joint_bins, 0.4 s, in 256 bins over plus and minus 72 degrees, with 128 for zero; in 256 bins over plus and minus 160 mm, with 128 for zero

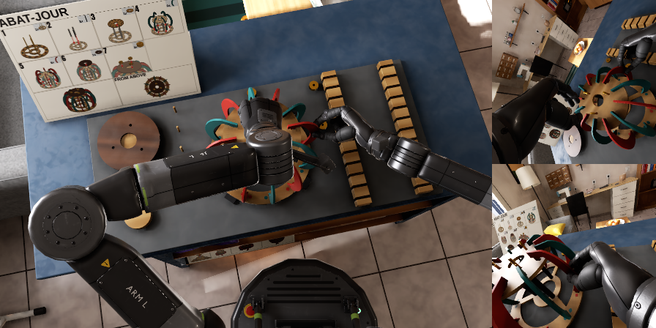R joints 60 36 -82 97 37 -19 95, 509 31 121, -4 83 -56, 99 9 5, 0, tips 15 38 124, 24 53 125, 6 53 125, -10 42 56, -22 42 51. L joints 124 44 -113 123 69 -75 67, 449 175 282, 4 26 -97, -98 18 0, 20, tips 15 -29 125, 23 -64 126, 6 -64 125, -10 -40 66, -22 -39 59. Torso joints 324. Base. Camera 138 190 1165, 27 1 -96, 0 -100 -1

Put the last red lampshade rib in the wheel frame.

127 128 128 128 128 128 128 0 128 128 128 128 128 128 128 128 128 128 128 128 128 128 128 128 128 128 128 128 128 128 52 128 128 128 128 128 128 128 128 128 128 128 128 128 128 128 128 128 128 128
